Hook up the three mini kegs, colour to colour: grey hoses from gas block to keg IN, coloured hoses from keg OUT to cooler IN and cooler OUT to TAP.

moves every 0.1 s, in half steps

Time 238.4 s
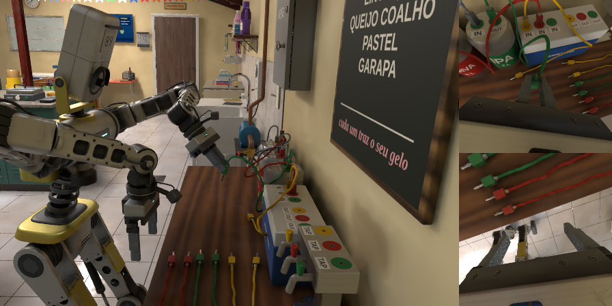C516 R449615438500600500488500401110e395534399 L498587502567572480459513410017e460542585

L542474408488494488500
L545476411488494490500e500500415
L551476413488494490500
L559478420490494489500
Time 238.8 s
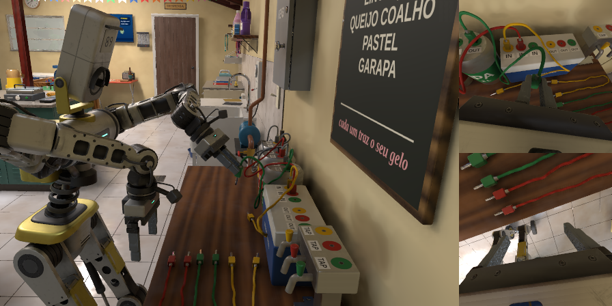C516 R449616438500600500488500401110e394535399 L508582482573565478465508407017e461543566

L567484429490496489500
L578488441490496489500
L587492455491494491500e487526433
L592496470491496491500e487528437
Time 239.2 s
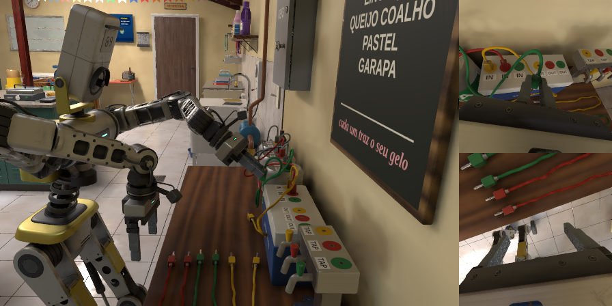C516 R449615438500600500488500401110e394534399 L525579469578558477470503405017e459548549

L594500483491496491500e485536438
L590506498491494491500e482538442
L580510512493494490500
L553516534496492493500
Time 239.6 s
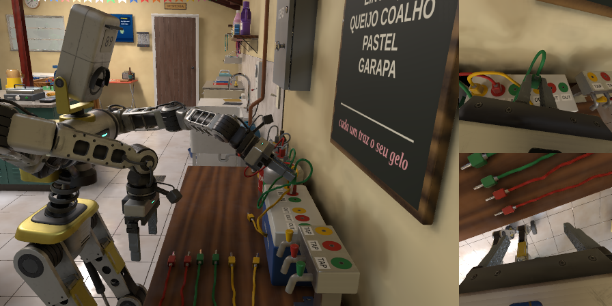C516 R449615438500600500488500401110e395534399 L544580467582552477474499403017e455556537

L526522552499490498500
L509520549500490500500
L502516535
L499508516
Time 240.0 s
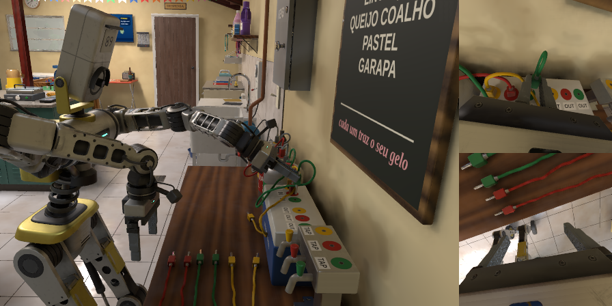C516 R449615438500600500488500401110e395535399 L547584476584550482480498402017e459557545

L501502506501498502500
hold
hold
hold
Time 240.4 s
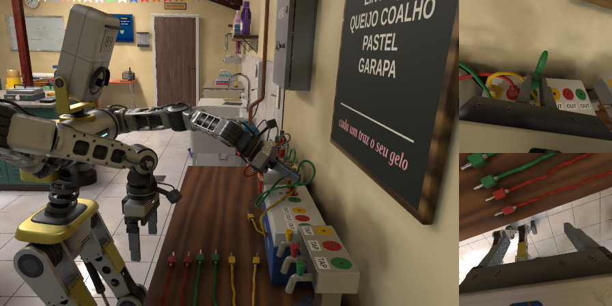C516 R449615438500600500488500401110e394535399 L547584477584551482481498402017e459557545

L493506504
L486510507
L478510515
L469510522
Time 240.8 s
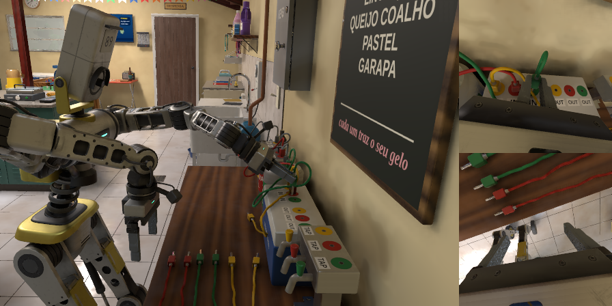C516 R449616438500600500488500401110e395535399 L544586478584551482480498402017e461556550

L464506527
L466502526e506476544
L472500520e504482531
L482500513e503492519
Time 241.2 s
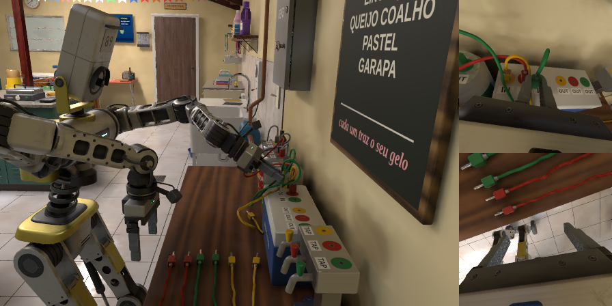C516 R449615438500600500488500401110e395534399 L537587484584551482480498402017e463552560

L497502504
L512500492
L522498482
L531498478
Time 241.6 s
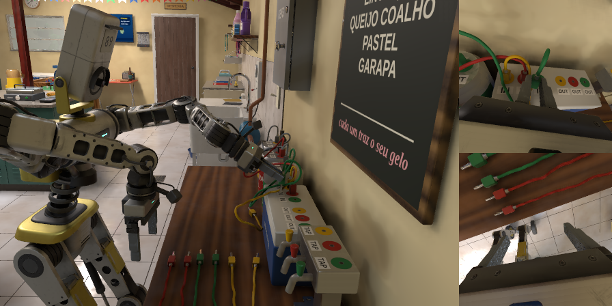C516 R449615438500600500488500401110e395534399 L538587483584551483481498402017e462553558

L534496474
L534496474
L526498480
L516498488
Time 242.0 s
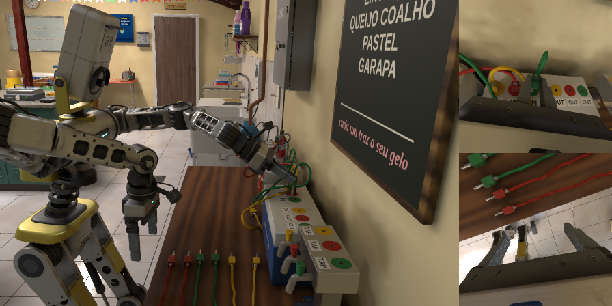C516 R449615438500600500488500401110e395534399 L545586477584551483481498402017e460557548

L509500496
L504500498
hold
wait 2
L499500498
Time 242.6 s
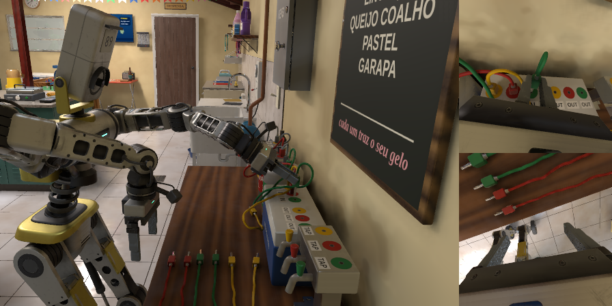C516 R449615438500600500488500401110e395534399 L546586477584551482480498402017e459557546

L497502499502500499500
L497510499
L500516500
L502518499
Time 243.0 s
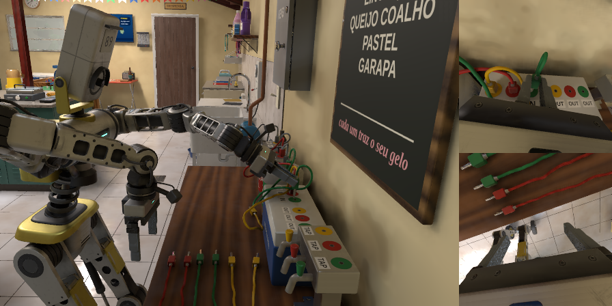C516 R449615438500600500488500401110e395534399 L546588476584551483480499402017e459558546

L502516499
L506510499
L508512498
L505516497
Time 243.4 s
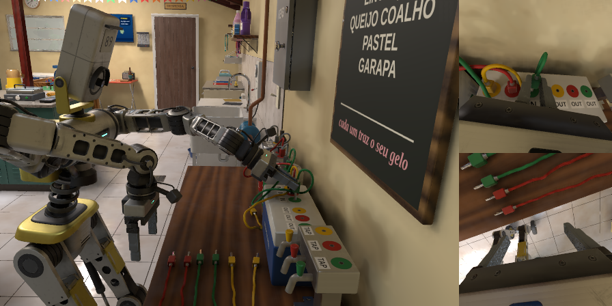C516 R449615438500600500488500401110e395534399 L547590476584551483481499402017e459560544

L502522499500500500500
L500526500499500503500
L500536500499500507500
L499544498502500508500
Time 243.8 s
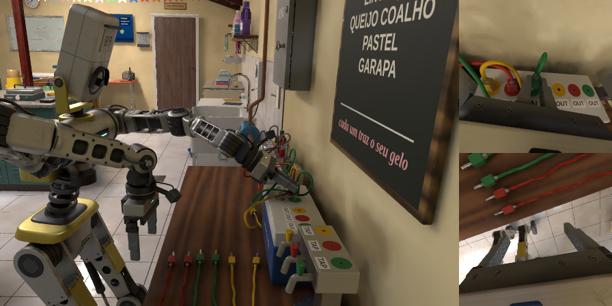C516 R449615438500600500488500401110e395534399 L547592476585551483481499402017e459561545

L499552498503500510500
L501556497502500513500
L501564497501500515500
L501574497502500517500
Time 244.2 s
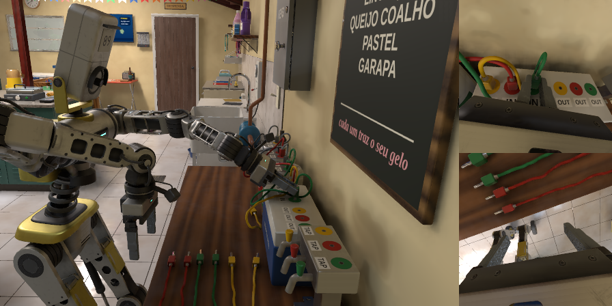C516 R448615439500600500488500401110e395534399 L547594477585550483481500402017e459563544

L501580497
Re500502500 L501574497500500513500e497520495
L499560498498500510500
L499546498500500509500
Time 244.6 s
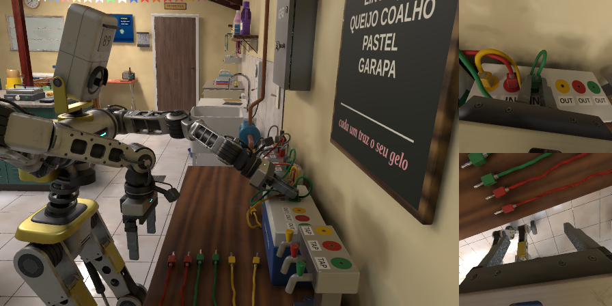C516 R448615439500600500488500401110e395535399 L546596477585549483481500402017e459563544

L501528497499500507500
L502508499499500503500
L502494499499500498500
L502490499498500496500
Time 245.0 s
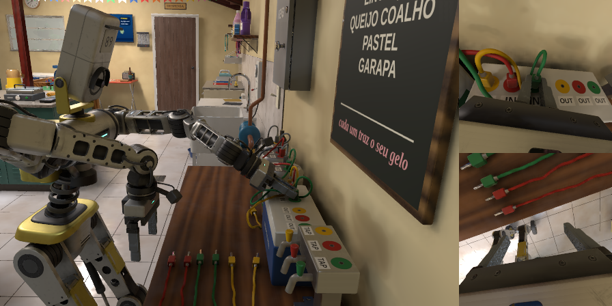C516 R449616438500600500488500401110e394535399 L546596477586549483481500402017e460562546

hold
hold
hold
hold
L501488497498500496511
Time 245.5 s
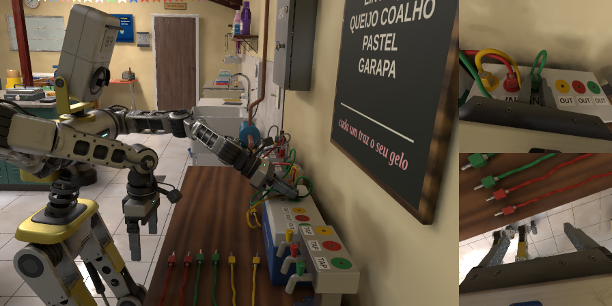C516 R449615438500600500488500401110e394535399 L546596477586549483481500402017e460562546

L498488496
L488486499
L476494505
L453490512499500503500
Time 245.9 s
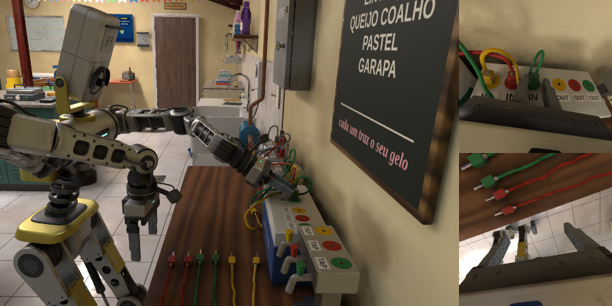C516 R449615438500600500488500401110e394535399 L542594477586548483481499402028e461560548

L427488516501500506500e510462548
L410494522503498514500e507458546
L404504527503496519492e505466542
L411522542504494522500e505480547
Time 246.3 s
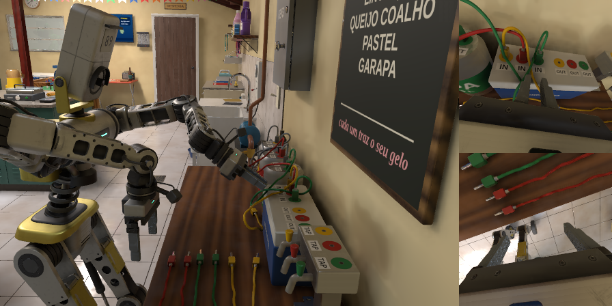C516 R449615438500600500488500401110e395534399 L523593482581557485482499402020e462552559

L427540556504494527492e507494550
L458558568503494525500
L485570574504494522496
L500578578504494522500
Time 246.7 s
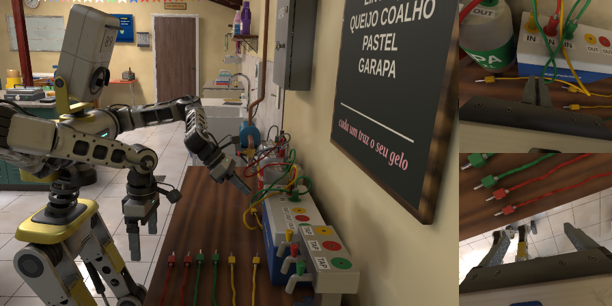C516 R449615438500600500488500401110e394535399 L515606497570571490487499401005e464554571

L508576574503496521495
L518572565503496521500e502526544
L530566552503496521500e502524521
L542558535503496516500
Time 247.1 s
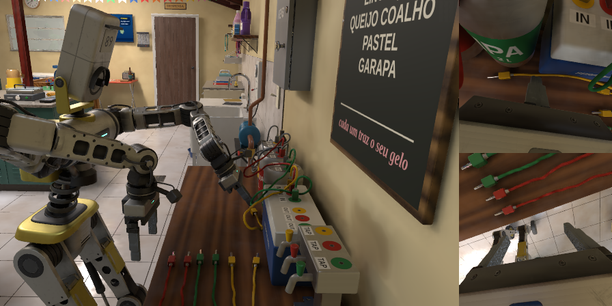C516 R449615438500600500488500401110e394535399 L520621511559581494490500400000e465560580

L546548522503498514500
L537532513501498511500
L523518506501498506500
L510508502
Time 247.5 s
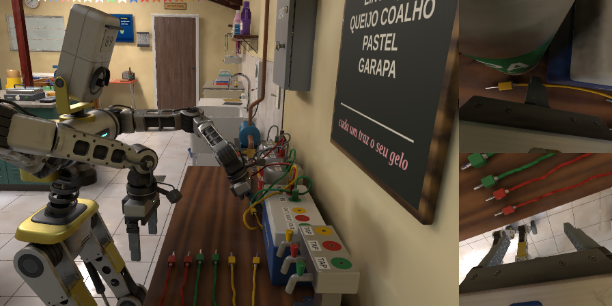C516 R449615438500600500488500401110e394535399 L527628513553585496492500400000e466565578

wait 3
L500500500
hold
hold
L505506497
L511514495
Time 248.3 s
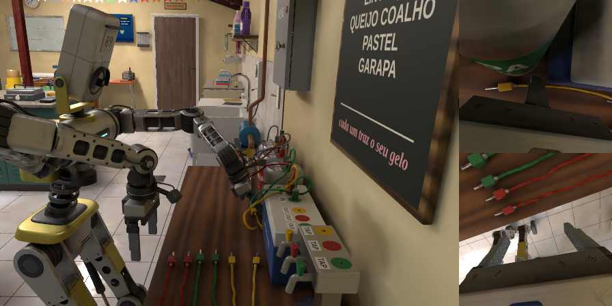C516 R449615438500600500488500401110e395535399 L528628513553585496492500400000e466566578

L511526495
L507534496498500501500
L504530498
L500522500
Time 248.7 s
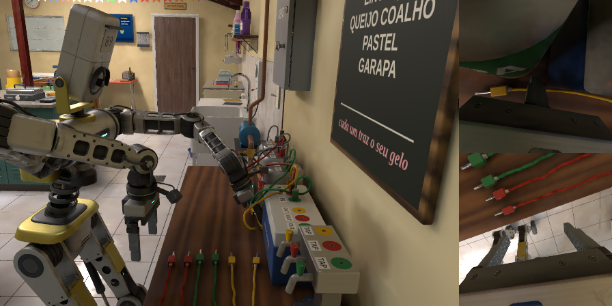C516 R449615438500600500488500401110e394535399 L530635512553585495492500400000e466570575

L488512499
L473504500e502492508
Re500498500 L459500502e499486516
L449498501e499486521
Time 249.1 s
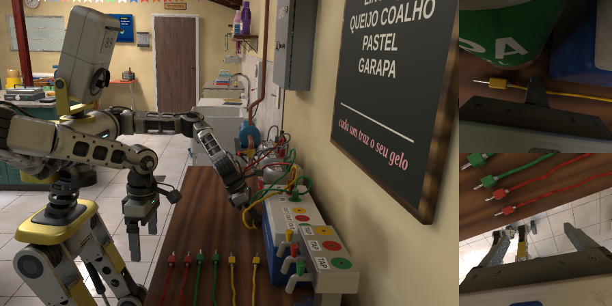C516 R449615438500600500488500401110e394535399 L524636512553585495492500400000e466569578

L444500499
L445498501
L452480502
L461462502503502501510
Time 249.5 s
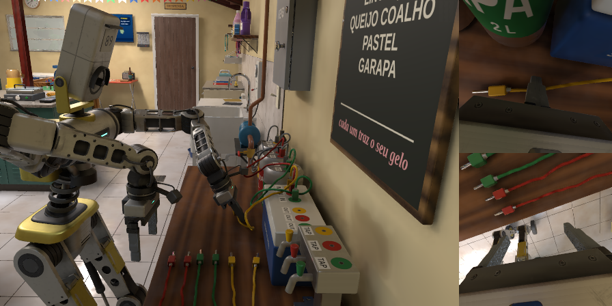C516 R449616438500600500488500401110e395534399 L512634512553585495492500400000e465567582

L473458504509510505507
L485464505513518509510
L495476507518522509500
L501486511521526510508
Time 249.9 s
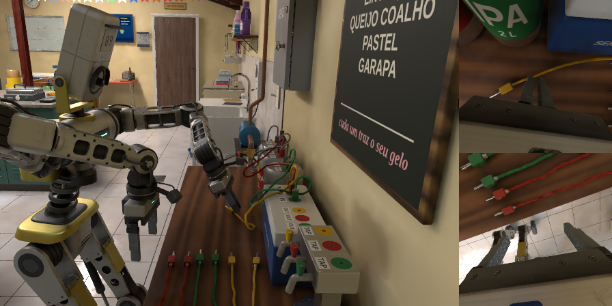C516 R449615438500600500488500401110e395534399 L508626514549587497480508402010e465561583

L499490512521528512500
L501488511521528512506e498480492
L501488511521528510500
L501490511521528510505
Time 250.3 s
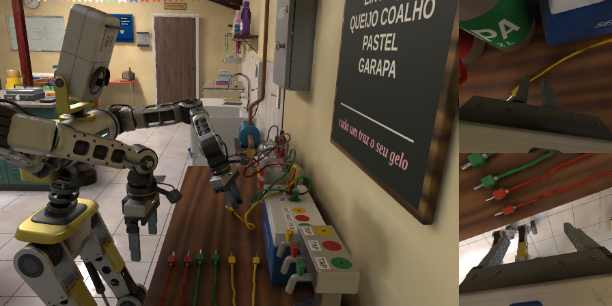C516 R449616438500600500488500401110e395535399 L508624516541591502458521412023e465557582

L499490512521528512500
L501490511521526512506
L501490511521526510500
L502490513521528510504
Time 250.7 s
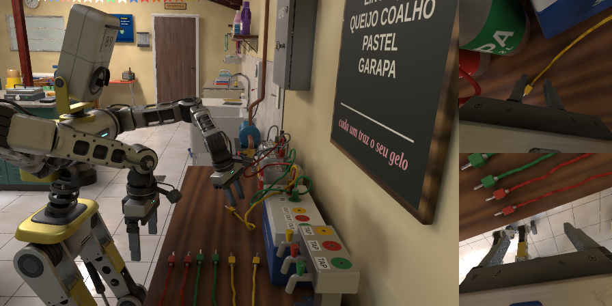C516 R449615438500600500488500401110e395535399 L508622519534594509439529427034e465556580

L504492512521528512500
L504496509523528511500
L506502508522528509500
L508506507521528510500
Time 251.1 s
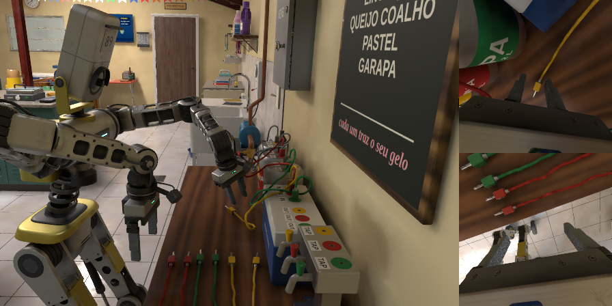C516 R449615438500600500488500401110e395535399 L509621521529594518422534447038e465555576

L511508508521528512500
L512508507521528512500
L512508507521526510500e499500471
L510508506521526510500
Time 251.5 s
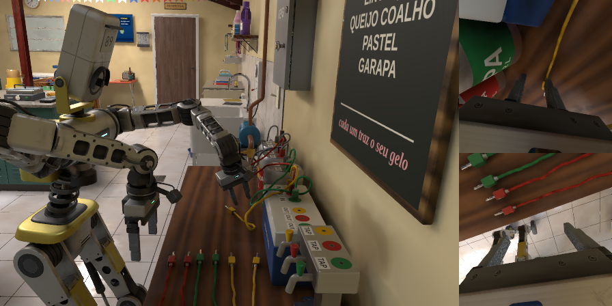C516 R449615438500600500488500401110e395534399 L512623523526593527410534471038e465556570

L512506505521528510500
L512508507521528510500
L512508507521528510500
L512508505522528509500
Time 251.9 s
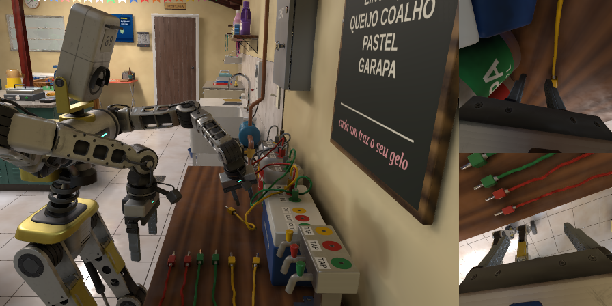C516 R449616438500600500488500401110e395534399 L515624524525590536404529496038e464558564

L512506505521526510500
L509506505518522509500
L506504504512516505500
L505502502506510504500
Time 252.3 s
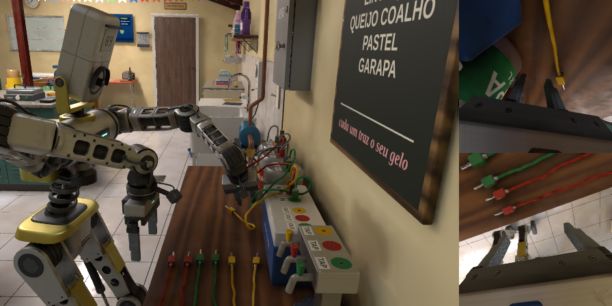C516 R449615438500600500488500401110e395534399 L517625525526586544404522516038e464560560

hold
hold
L500500500502500499500
hold
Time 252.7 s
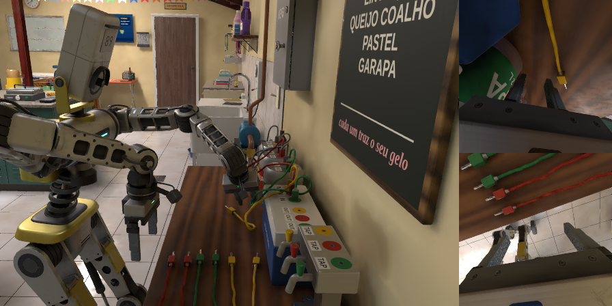C516 R449615438500600500488500401110e395534399 L517625525527585545404521518038e464560559

hold
L496502502498496501500
L492502502499492503500
L488502504498484505500
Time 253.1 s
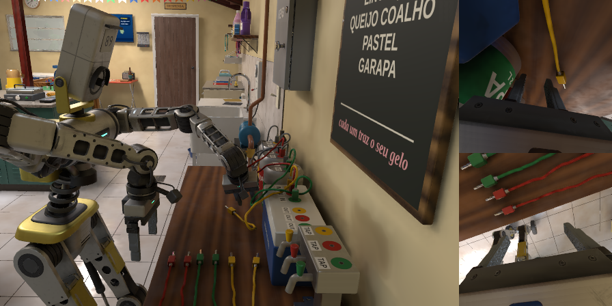C516 R449615438500600500488500401110e395534399 L516626526525586545403520515038e464561559

L485504505499476507500
L480506510500470509500
L478506509498466510500
L477506507498466510500
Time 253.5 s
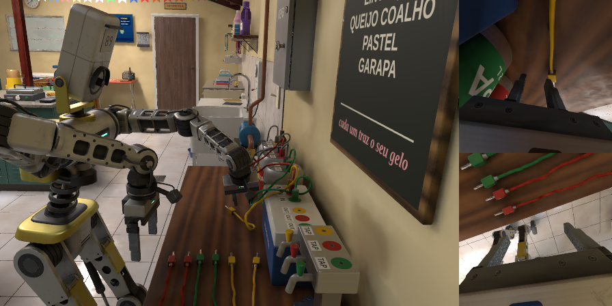C516 R449615438500600500488500401110e395534399 L512627527509587548401514493038e463564556

L477506507499466512500
L478506509499466512500
L478504506498466510500
L478504506498466510500
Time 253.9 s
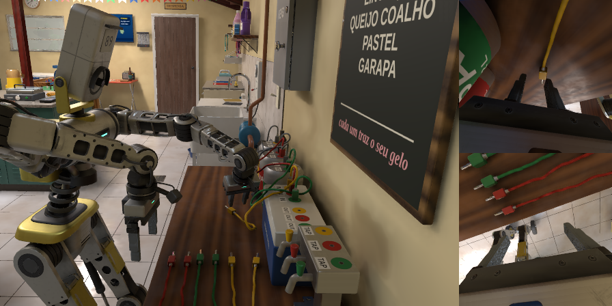C516 R449615438500600500488500401110e395534399 L507628529489588547406505467038e463568553

L478506506500468509500
L484522503499476507500
L490534503500486504500
L496534502
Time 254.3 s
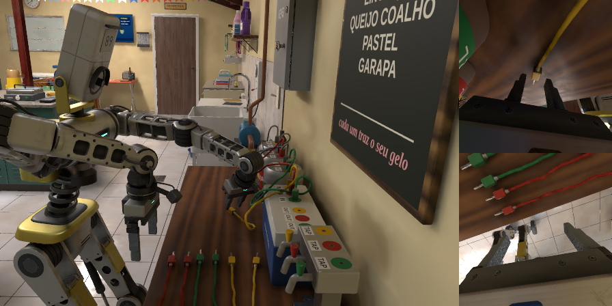C516 R449615438500600500488500401110e395534399 L503632530475587543413500450038e462572551

L500528500
L500516500
hold
L500500500
L500500500500500500462
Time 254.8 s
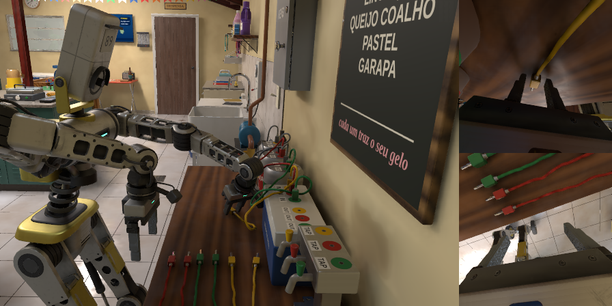C516 R449615438500600500488500401110e395534399 L503636530475587543413500450038e461575550

hold
hold
hold
hold
hold
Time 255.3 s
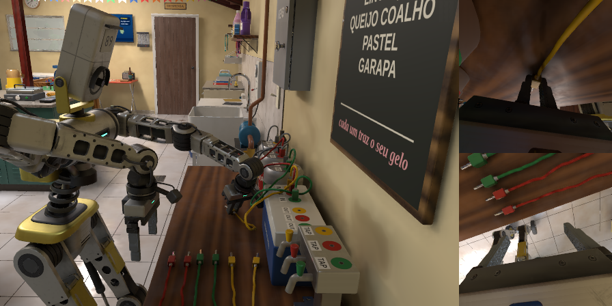C516 R449615438500600500488500401110e395534399 L503636530475587543413500450017e461575550

hold
hold
L497488499e504486507
L496474500499498498500e507470523
L492456506497496495500
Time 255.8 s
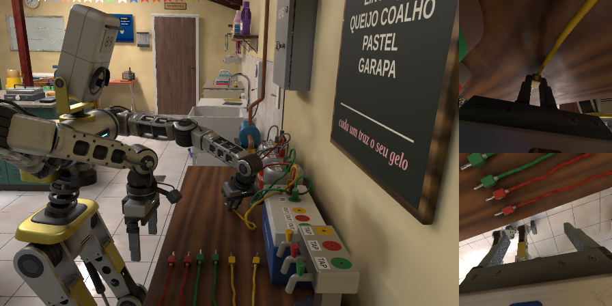C516 R449615438500600500488500401110e394535399 L503632530476587542414501449017e462572552

L487444513493492490500
L485436523489486483500
L485434534489482477500
L490434543488482475500
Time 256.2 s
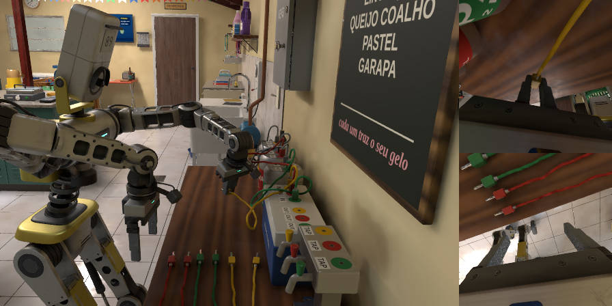C516 R449616438500600500488500401110e395535399 L500618536486593533420510440017e465559572

L497438548487482473500e486446598
L501440553487482473500e477450594
L501440555487480473500
L503440556485480474500
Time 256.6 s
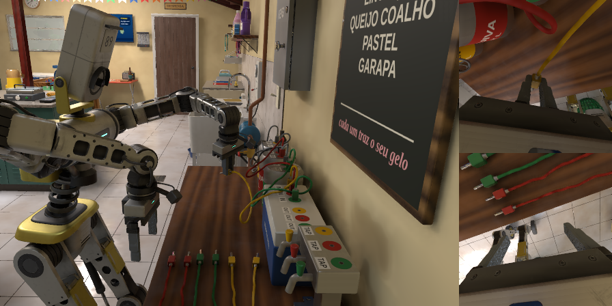C516 R449616438500600500488500401110e395535399 L500605548502597522433518428017e461549594

L503440556488482475500
L503438556488482475500
L503438556487482473500
L503438556487482473500
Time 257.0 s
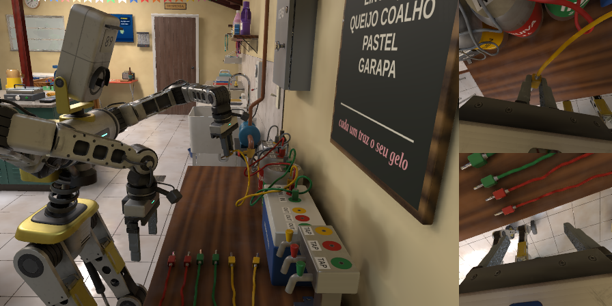C516 R449615438500600500488500401110e395535399 L500591560520597514448522417017e451544611

L506440557487482473500e451486560
L514444556487480473500
L523450551487480473500
L539460548487482473500
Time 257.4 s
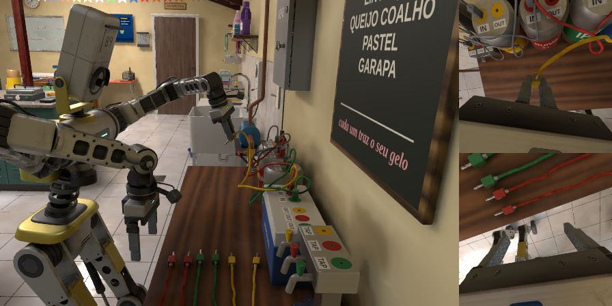C516 R449615438500600500488500401110e394535399 L504579572538592508466522409017e441543623

L551468544489482472500
L565476542489480472500
L575484539487480473500
L580488536487482473500
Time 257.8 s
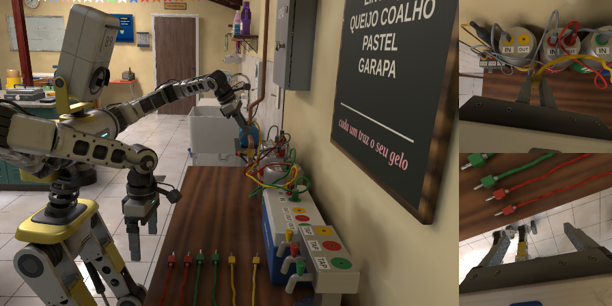C516 R449615438500600500488500401110e394535399 L519574581555583506484518403017e439546627

L582488535486482471500e504508500
L581492534486480471500e507506496
L579500530489482472500
L578508522489482472500
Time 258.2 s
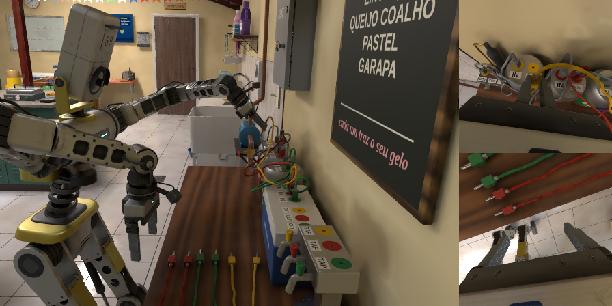C516 R449615438500600500488500401110e395534399 L537573589570570508501510401017e441548626

L572516516488484475500
L561520510489486478500
L550520507491488482500
L536514505494492487500
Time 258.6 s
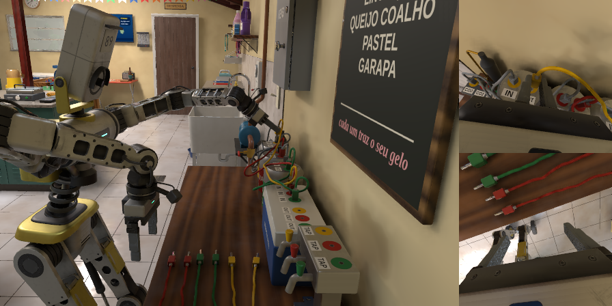C516 R449615438500600500488500401110e395534399 L550577591579560511512502401017e445552623

L521508503496494491500
L510504502
hold
hold
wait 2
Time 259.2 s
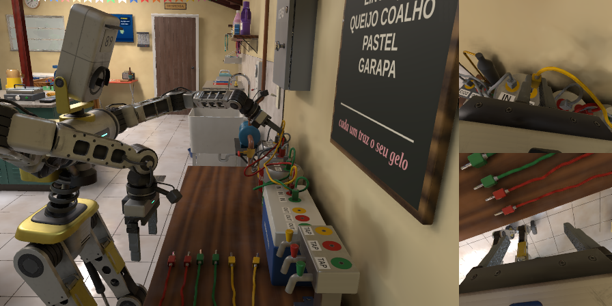C516 R449615438500600500488500401110e395534399 L552578591581558511514500401017e446553622

L498502501500500496500
L496506500500500491500
L495508503499500489500
L496508502499500489500e488502512
